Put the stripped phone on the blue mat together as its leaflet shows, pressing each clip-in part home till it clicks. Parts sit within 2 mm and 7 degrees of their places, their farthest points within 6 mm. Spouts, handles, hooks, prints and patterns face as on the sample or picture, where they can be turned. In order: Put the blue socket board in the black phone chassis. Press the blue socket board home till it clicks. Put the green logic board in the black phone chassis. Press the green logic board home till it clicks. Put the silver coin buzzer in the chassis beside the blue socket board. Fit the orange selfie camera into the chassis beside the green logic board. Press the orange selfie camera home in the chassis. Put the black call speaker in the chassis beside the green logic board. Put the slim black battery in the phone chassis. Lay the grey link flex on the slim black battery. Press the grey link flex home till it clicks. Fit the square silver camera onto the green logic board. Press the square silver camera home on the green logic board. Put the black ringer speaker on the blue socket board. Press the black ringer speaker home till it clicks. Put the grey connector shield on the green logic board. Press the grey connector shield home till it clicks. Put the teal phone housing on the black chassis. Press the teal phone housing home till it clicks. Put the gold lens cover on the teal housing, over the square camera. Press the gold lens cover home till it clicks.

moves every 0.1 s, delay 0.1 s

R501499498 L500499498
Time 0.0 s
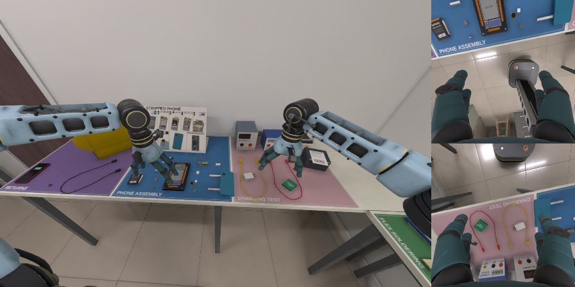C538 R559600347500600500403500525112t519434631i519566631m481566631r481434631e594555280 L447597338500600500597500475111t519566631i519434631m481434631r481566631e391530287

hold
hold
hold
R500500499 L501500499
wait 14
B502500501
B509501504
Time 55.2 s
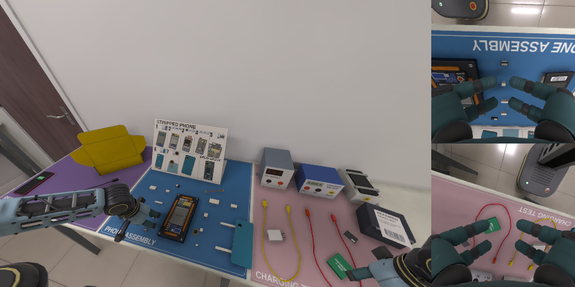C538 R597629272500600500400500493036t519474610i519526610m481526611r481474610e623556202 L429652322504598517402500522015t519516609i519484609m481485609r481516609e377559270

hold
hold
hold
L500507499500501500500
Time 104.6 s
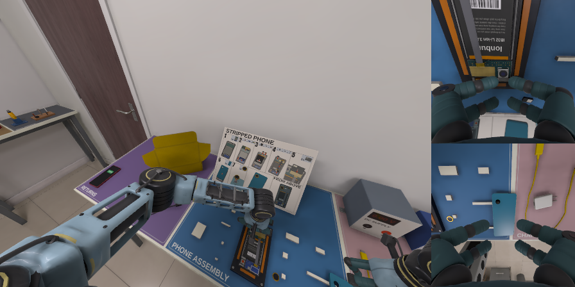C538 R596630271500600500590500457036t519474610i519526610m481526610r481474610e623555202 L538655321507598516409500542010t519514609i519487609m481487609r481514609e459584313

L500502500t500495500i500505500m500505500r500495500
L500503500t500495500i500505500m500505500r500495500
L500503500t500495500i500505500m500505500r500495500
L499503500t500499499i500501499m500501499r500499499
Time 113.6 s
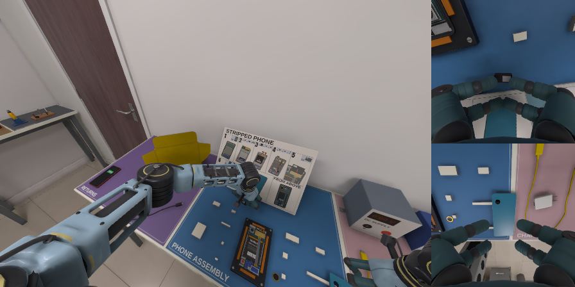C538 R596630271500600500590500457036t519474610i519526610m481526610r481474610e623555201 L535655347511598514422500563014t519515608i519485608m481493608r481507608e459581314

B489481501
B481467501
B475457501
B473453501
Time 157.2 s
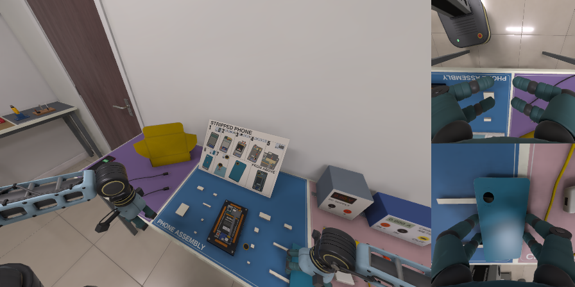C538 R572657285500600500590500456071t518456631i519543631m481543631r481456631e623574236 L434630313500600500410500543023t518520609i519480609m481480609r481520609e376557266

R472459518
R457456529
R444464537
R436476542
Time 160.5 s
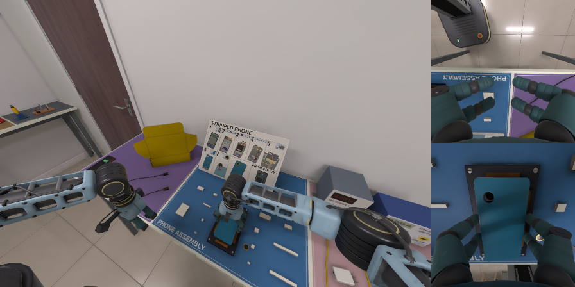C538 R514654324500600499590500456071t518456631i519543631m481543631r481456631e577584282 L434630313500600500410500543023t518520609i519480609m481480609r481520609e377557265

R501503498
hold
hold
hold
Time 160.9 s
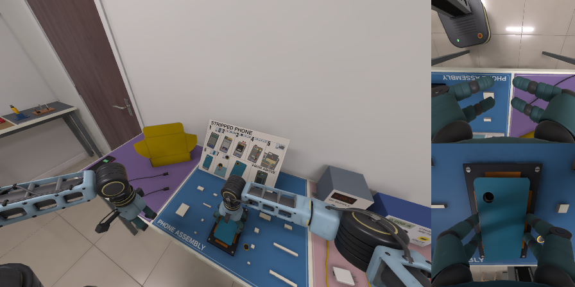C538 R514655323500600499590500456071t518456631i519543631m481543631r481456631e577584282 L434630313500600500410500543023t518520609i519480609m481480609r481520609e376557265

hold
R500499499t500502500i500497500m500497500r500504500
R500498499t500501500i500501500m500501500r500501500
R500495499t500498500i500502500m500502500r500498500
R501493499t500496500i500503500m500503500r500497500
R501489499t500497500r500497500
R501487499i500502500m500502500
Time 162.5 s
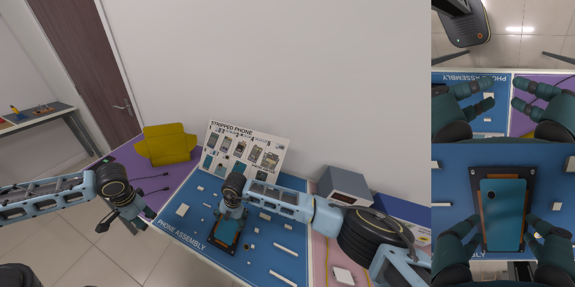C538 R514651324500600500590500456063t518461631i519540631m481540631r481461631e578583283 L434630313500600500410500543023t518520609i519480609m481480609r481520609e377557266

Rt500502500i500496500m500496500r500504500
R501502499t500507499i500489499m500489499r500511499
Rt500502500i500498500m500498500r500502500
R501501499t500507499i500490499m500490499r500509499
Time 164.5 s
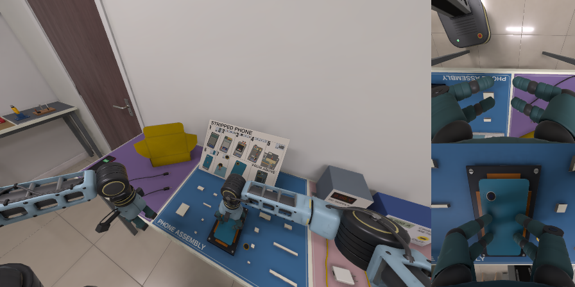C538 R514653324500600500590500456029t519477630i519523630m481521629r481479630e577583283 L434630313500600500410500543023t518520609i519480609m481480609r481520609e377557266

Rm500509502
R500491497
hold
hold
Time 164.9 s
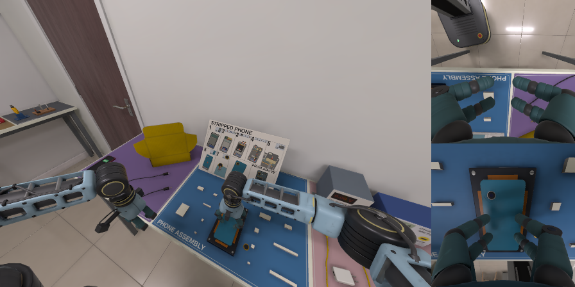C538 R514649324500600500590500456041t519471631i519528631m481528631r481472631e578582283 L434630313500600500410500543023t518520609i519480609m481480609r481520609e376557266

hold
R501495499 L506500498500502500500
R503488497 L513501497501504500500
R512473491 L532505495502511499500
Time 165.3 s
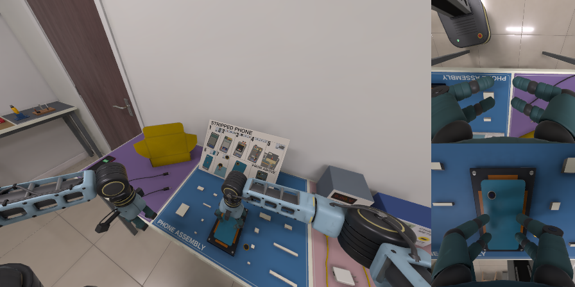C538 R514649324500600500590500457042t519471631i519529631m481529631r481471631e579582283 L434630313500600500410500544023t518520609i519480609m481480609r481520609e377557266

R524460485 L551509494502518499500
R541453474 L569512492503524498500
R556453466 L581514491503528498500
R567465458 L587514489503531497500
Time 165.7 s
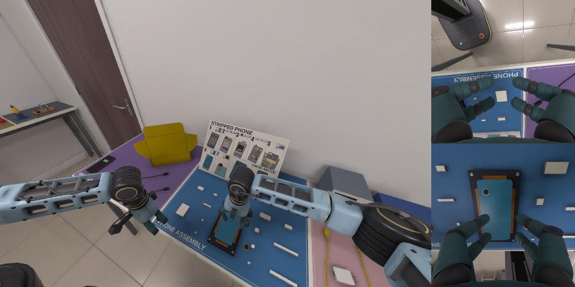C538 R522637319500600501590501456042t519471631i519529631m481529631r481471631e591576279 L449633312501600502420500560023t518520609i519480609m481480609r481520609e383562282

R572478454 L590515488503532496500e556528571
R573490452 L591515488503532496500
R574495452 L590515488503532495500
R574498452 L590515489503532495500
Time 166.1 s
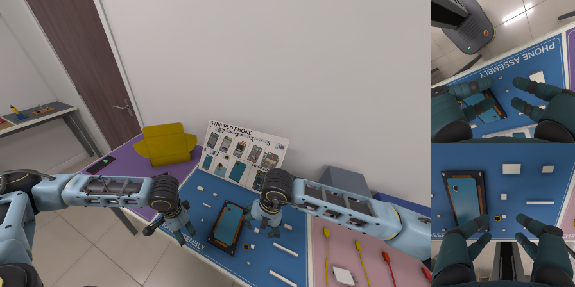C538 R542630306499600501590501456042t519471631i519529631m481529631r481471631e611572263 L476638309505600504444500583023t518520609i519480609m481480609r481520609e401571303

R574499452 L590515489502532495500
R574500451 L590515489502532495500
R574500451 L590515489502532495500
R574500451 L588516489501532495500e581512514
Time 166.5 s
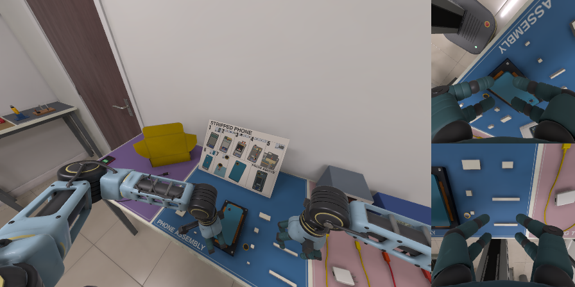C538 R565630292499600501590501456042t519471631i519529631m481529631r481471631e624567238 L503643306511599503474500597023t518520609i519480609m481480609r481520609e425578314

R572500452 L584517490501531495500
R568500455 L570521492501526495500
R561500460 L553525495501519496500
R546499469 L531525497501512497500
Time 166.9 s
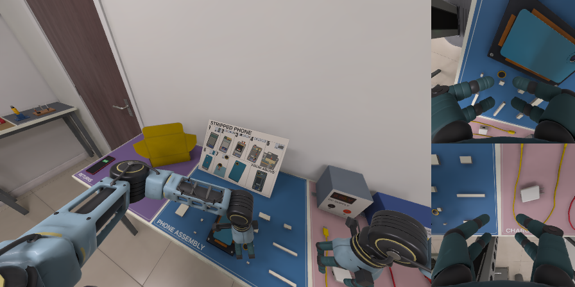C538 R587630279499600501590501457042t519471631i519529631m481529631r481471631e625559211 L528648304515599499505500600023t518520609i519480609m481480609r481520609e447582316

R530499480 L515521499
R515499489 L504514500
L500508501
L499503500500500499500
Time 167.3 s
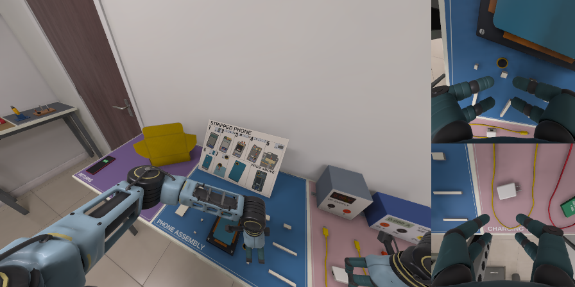C538 R597630272500600500590500457042t519471631i519529631m481529631r481471631e623556203 L534655303516599498513500599023t518520609i519480609m481480609r481520609e451584314

L499501500
hold
hold
hold
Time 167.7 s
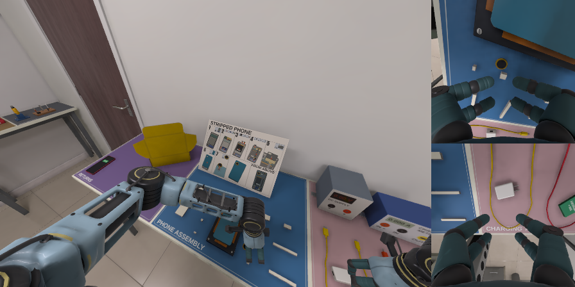C538 R597630272500600500590500457042t519471631i519529631m481529631r481471631e623556202 L534655303517599498513500599023t518520609i519480609m481480609r481520609e450585314

hold
L498500500
R498499500 L496500500
R497499500 L495501500
L495501500
hold
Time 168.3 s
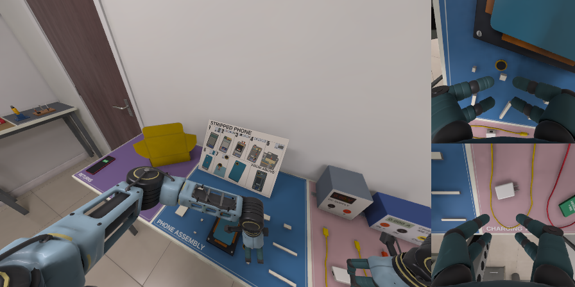C538 R597630272500600500590500456042t519471631i519529631m481529631r481471631e623556203 L533655304517598498513500599023t518520609i519480609m481480609r481520609e450585314

hold
hold
L498507497
L498514496
L498519496
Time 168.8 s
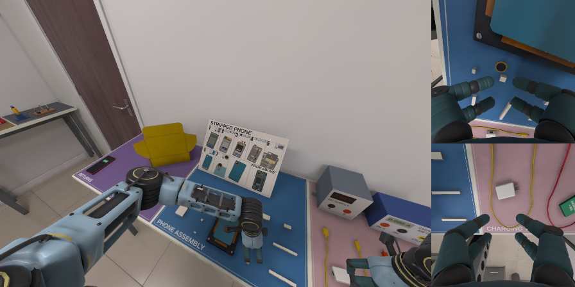C538 R597630272500600500590500457042t519471631i519529631m481529631r481471631e623556203 L533656303517599498513500599023t518520609i519480609m481480609r481520609e449585314

L499519497
L499516499
L499513499
hold
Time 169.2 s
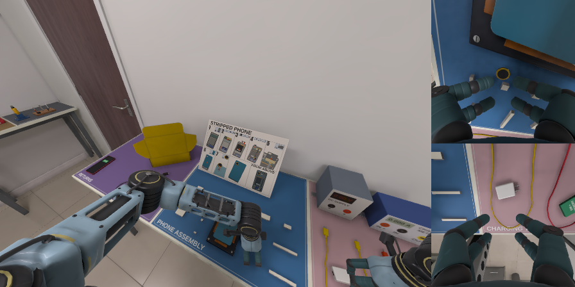C538 R597630272500600500590500457042t519471631i519529631m481529631r481471631e623556203 L533662303517599498513500599023t518520609i519480609m481480609r481520609e450588313

hold
hold
hold
Lt500495500i500505500m500505500r500495500
hold
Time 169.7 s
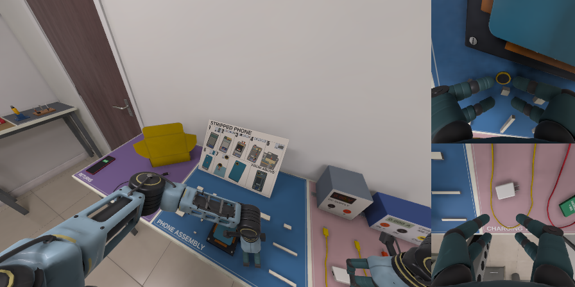C538 R597630272500600500590500457042t519471631i519529631m481529631r481471631e623556203 L533664303517599498513500599023t518520609i519480609m481480609r481520609e450588313

Lt500495500i500505500m500505500r500495500
Lt500495500i500505500m500505500r500495500
Lt500495500i500505500m500505500r500495500
Lt500501500i500499500m500505500r500495500
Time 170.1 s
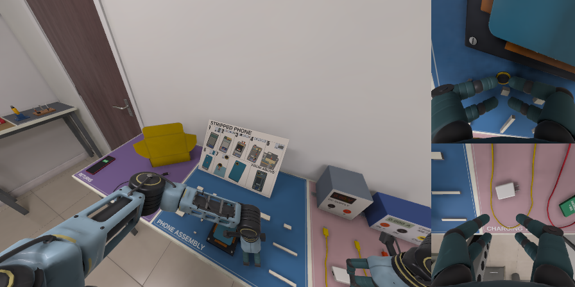C538 R597630272500600500590500457042t519471631i519529631m481529631r481471631e623556203 L533664303517599498513500599011t518513609i519486609m481486609r481514609e450588313

Lt500501500i500499500m500505500r500495500
Lm500505500r500495500
Lm500505500r500495500
Lt500499499i500501499m500501499r500500499
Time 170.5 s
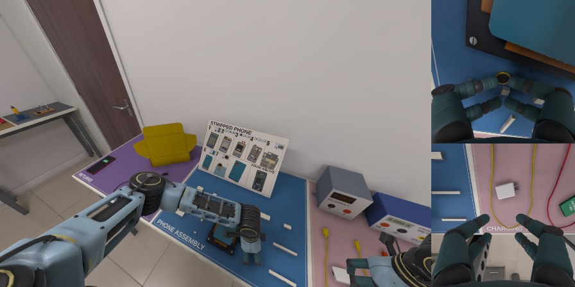C538 R597630272500600500590500457042t519471631i519529631m481529631r481471631e623556203 L533664303517599498513500599012t518514609i519486609m481492609r481508609e450588313

Lt500498499i500503499m500501498r500499498
hold
hold
L499495500t500498499
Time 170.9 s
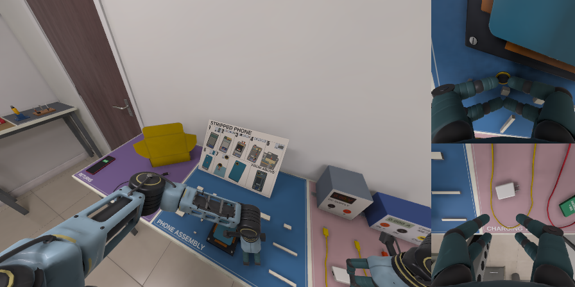C538 R597630272500600500590500457042t519471631i519529631m481529631r481471631e623556203 L533664303517599498513500599011t518514609i519486609m481493608r481507608e450588313

L498488503500501500500
L493473513500504500500
L488460526500508500500
L480459544500513500500
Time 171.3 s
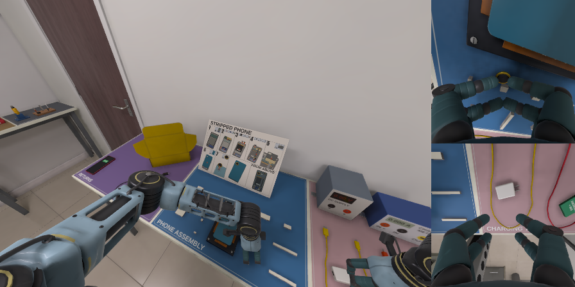C538 R597630272500600500590500457042t519471631i519529631m481529631r481471631e623556203 L532659305517599498515500599011t518513609i519486609m481493608r481507608e448585314

L474465560500517500500
L469477569500520500500i500504498m500502499r500498499
L469489570500520500500t500498499i500504497
L474502557500517500500
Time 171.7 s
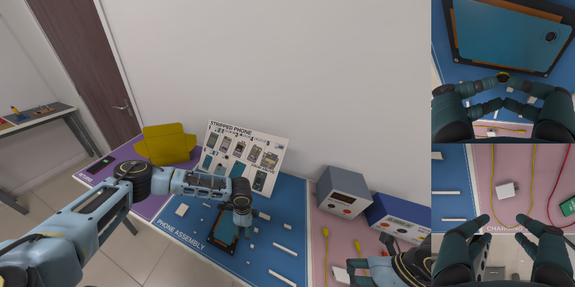C538 R597630272500600500590500457042t519471631i519529631m481529631r481471631e623556203 L525649322516599495532500595011t518513609i519486609m481493608r481507608e441579317

L482511541500512500500t500497499i500505497m500502499r500498499
L489516523
L494516511t500497498
L497512504
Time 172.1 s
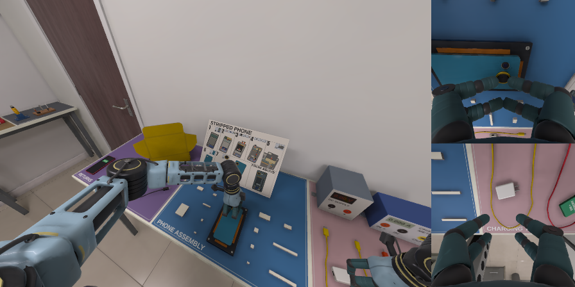C538 R597630272500600500590500457042t519471631i519529631m481529631r481471631e623556202 L519652335515598492544501590011t519513609i519486609m481494608r481507608e440579316

L498507500
hold
hold
hold
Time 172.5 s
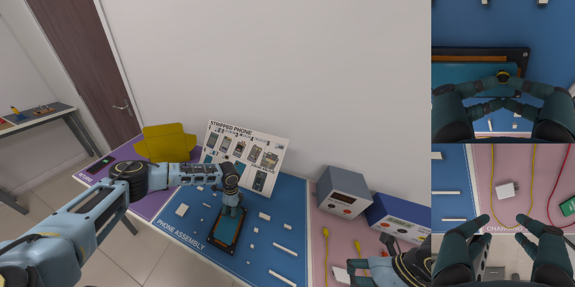C538 R597630272500600500590500457042t519471631i519529631m481529631r481471631e623556203 L519655336515599492544500590011t519513609i519486609m481494608r481507608e440580316

hold
L499502498500500499500
L500504497
L500506497
L500505498
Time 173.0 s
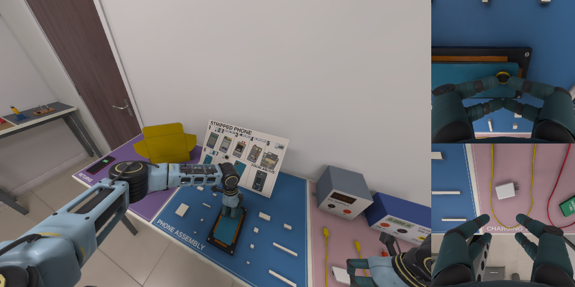C538 R597630272500600500590500457042t519471631i519529631m481529631r481471631e623556203 L519656335516598492544500590011t519513609i519486609m481494608r481507608e440581316

L499504499
hold
hold
L499501499
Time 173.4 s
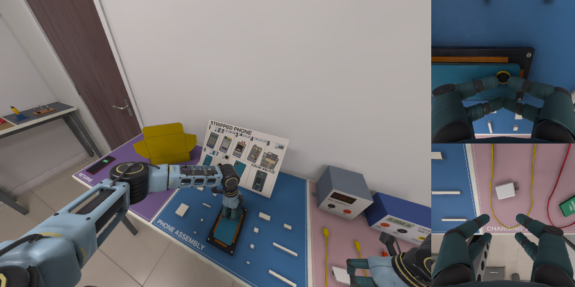C538 R597630272500600500590500457042t519471631i519529631m481529631r481471631e623556203 L519657335516598492544500590011t519513609i519486609m481494608r481507608e440581316

hold
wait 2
L499499500t500498499i500504498
Lt500499500i500501500m500501500r500499500
L498497500t500501500i500499500m500499500r500501500
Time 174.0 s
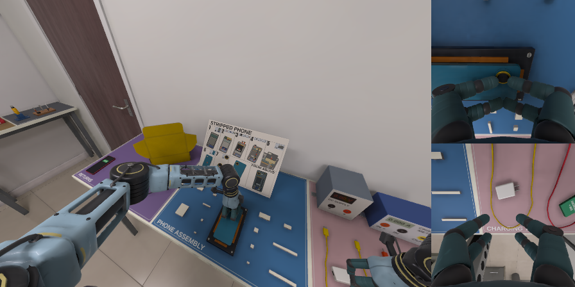C538 R597630272500600500590500457042t519471631i519529631m481529631r481471631e623556203 L519657335516598492544500590011t519513609i519486609m481493608r481507608e441581316

L498496499t500504500i500496500m500497500r500503500
L498493499t500505500i500495500m500495500r500505500e499494502
L499491499t500502500i500498500m500491500r500508500
L499492499m500492501r500507501
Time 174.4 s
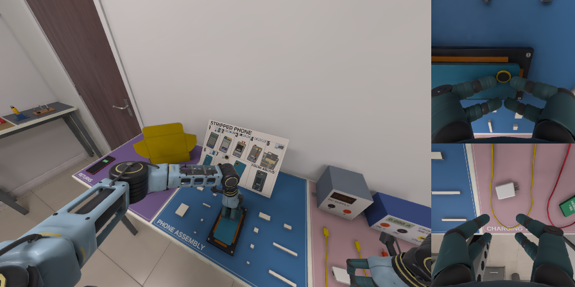C538 R597630272500600500590500457042t519471631i519529631m481529631r481471631e623556203 L519656335516598492544500590019t519517609i519482609m481489608r481511608e440580316

Lr500505501
L499497499
Lr500502500
Lr500501500
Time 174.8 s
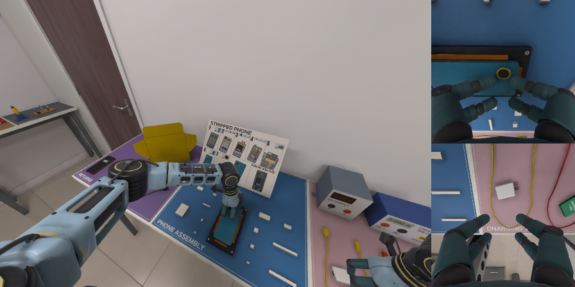C538 R597630272500600500590500457042t519471631i519529631m481529631r481471631e623556203 L519654335516598492544500590017t519517609i519483609m481483609r481517609e440580316

hold
Lt500495500i500505500m500505500r500495500
L500501499
L500502499t500495500i500505500m500505500r500495500
L500503499t500495500i500505500m500505500r500495500
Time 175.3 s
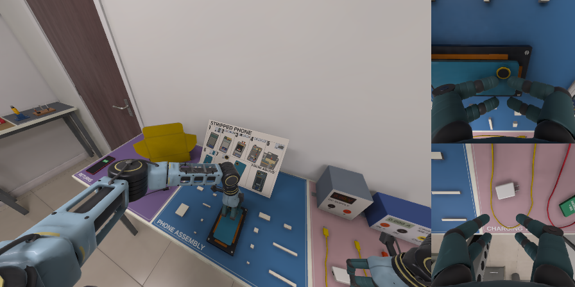C538 R597630272500600500590500457042t519471631i519529631m481529631r481471631e623556203 L519654335516598492544500590008t519512609i519487609m481488609r481512609e440580316

L500503499t500495500i500505500m500505500r500495500
Lt500495500i500505500m500505500r500495500
L499502499t500495500i500505500m500505500r500495500
L499502499t500499499i500501499m500501499r500499499
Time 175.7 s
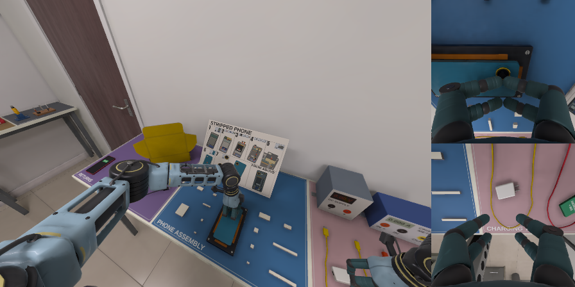C538 R597630272500600500590500457042t519471631i519529631m481529631r481471631e623556203 L520655335516598492544500590000t519506609i519492609m481493609r481507609e441580316

L499503499t500497498i500505497m500504497r500496497
L499505499t500498499i500503498m500503498r500497498
L499508499t500498499
L499511499
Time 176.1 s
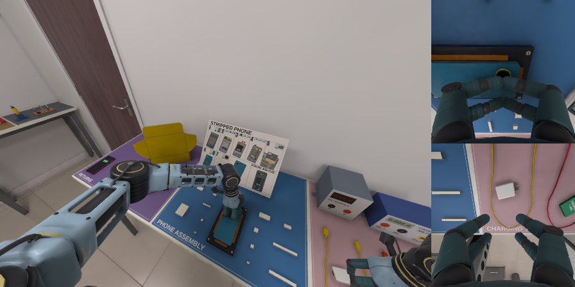C538 R597630272500600500590500457042t519471631i519529631m481529631r481471631e623556203 L520657335516598492544500590000t519505609i519493609m481494609r481506609e441581316

L498515499t500498499i500504498m500504498r500496498
L498521499t500496497i500507496m500507495r500493495
L498526500t500495497i500509495m500509493r500491493
L498525500t500495499
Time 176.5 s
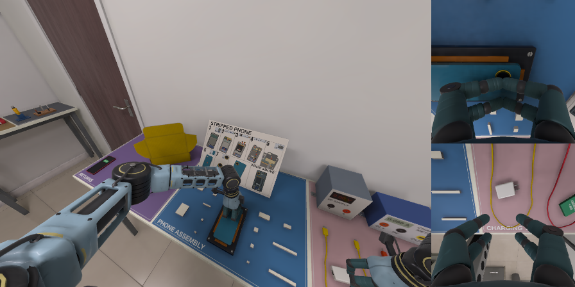C537 R597631273500600500590500457042t519471631i519529631m481529631r481471631e623556204 L520659336515599494544499590000t518504604i519494604m481494608r481505608e443582317

L498522499i500508499
L497513499r500492494
L499502503499500500500
hold
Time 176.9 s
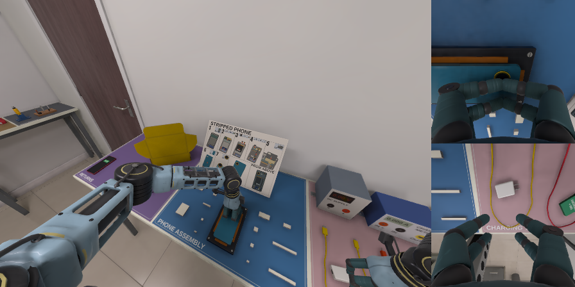C537 R597631273500600500590500457042t519471631i519529631m481529631r481471631e623556205 L520659336514599494544499590000t518504603i519494603m481495608r481505608e443582317

hold
hold
L499504501
L499503501t500497499
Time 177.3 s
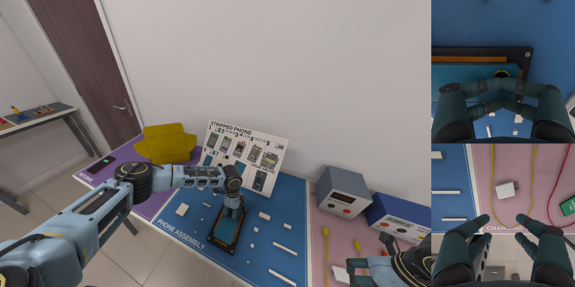C538 R597630273500600500590500457042t519471631i519529631m481529631r481471631e623556204 L520658336513599494544499590000t518503606i519493606m481495608r481505608e443581317

L499503500t500498499i500508497m500507494r500493494
L499502500i500507497
L499501500t500498499r500494494
R499500500 L499500500t500499498i500506496m500506494
L498500499r500495494
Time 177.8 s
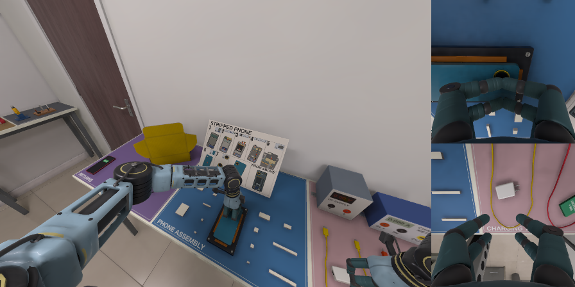C538 R597630272500600500590500457042t519471631i519529631m481529631r481471631e623556203 L520658336514599494544499590000t518504606i519493606m481495608r481506608e443581316

L498499499r500494494
L498496498500500498500t500497499i500506497
L497492497499501497500i500507497m500507495r500493495
L497489497t500496498
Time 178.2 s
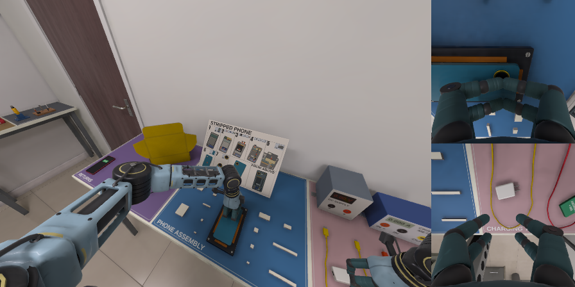C538 R597630272500600500590500457042t519471631i519529631m481529631r481471631e623556203 L520657335515599494544499590000t518505606i519494606m481495607r481506607e441581316

L497489498t500495498i500507496
L498491499
L499495499i500508495r500492495
Lt500495497
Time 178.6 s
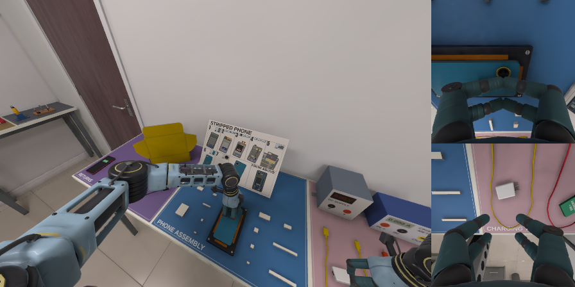C538 R597630272500600500590500457042t519471631i519529631m481529631r481471631e623556203 L519654335516598493545499589000t518505608i519494607m481495607r481506607e440580316

Lm500508495
L499499499t500497498i500505497m500505497r500495497
Lt500501500i500500499m500500501r500500501
Li500500499m500499500
L499497499t500504501i500497501m500497501r500503501
L498492499t500512503i500488503m500488502r500512502
L492480496500500501500t500518503i500480504m500480503r500520503
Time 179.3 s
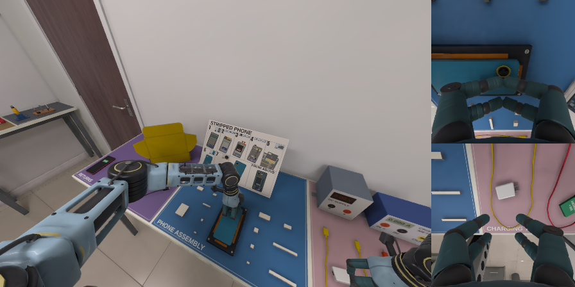C538 R597630272500600500590500457042t519471631i519529631m481529631r481471631e623556203 L519654335516598493545499589000t518508609i519492608m481492609r481508609e440580316

L482466491501500503500t500519503i500481503m500481503r500520503
L467456484502500506500t500512501r500513501
L452451476504500508500e459470501
L443458472505500510500t500501500m500498500r500502500
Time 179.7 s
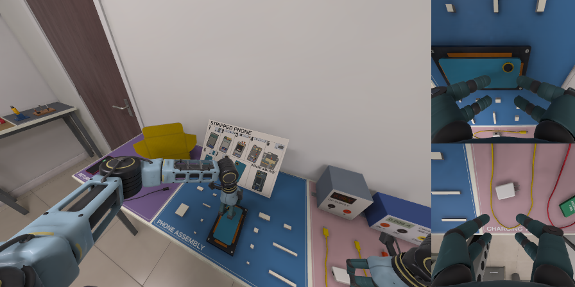C538 R597630272500600500590500457042t519471631i519529631m481529631r481471631e623556203 L514644332513599494545499589039t518528612i519473612m481473612r481528612e431574317

L440469470505500511500i500499500
L450483475503500509500i500500501r500500501
L465492482502500507500i500500501r500500501
L480497490i500501500r500499500
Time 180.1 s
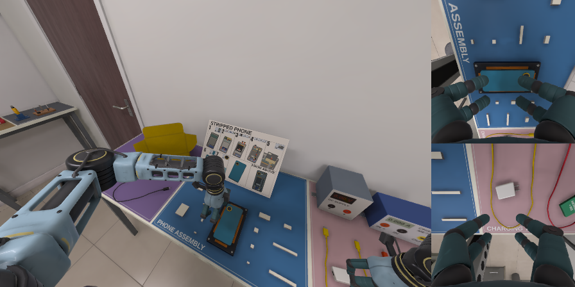C538 R597631272500600500590500457042t519471631i519529631m481529631r481471631e623556203 L499635325505600499545498589039t518528612i519472612m481472612r481528612e421569316

L490499495i500500499r500500499
hold
hold
hold
